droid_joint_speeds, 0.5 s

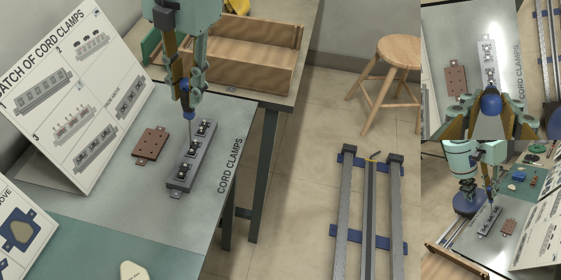R joints 44 40 93 0 47 62, 629 -570 217, 0 0 -100, -96 27 0, 32. Torso joints 145. Camera 394 28 726, 21 -67 -71, -96 -29 0

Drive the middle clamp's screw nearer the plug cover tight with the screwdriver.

[0.01, -0.01, 0.02, 0.01, -0.02, -1.53, 1.00, 0.000]
